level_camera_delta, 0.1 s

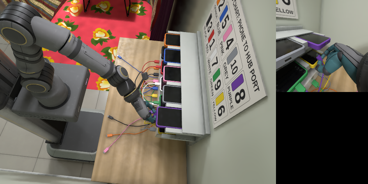R 96 642 230, 68 73 -3, 10 -14 -99, 3, tips 16 27 90, 15 48 92, 5 38 53. Base. Camera 832, 4 89 46, 100 -4 0

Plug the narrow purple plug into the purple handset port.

R478483491510523511497t500507497i501493496 B500500500
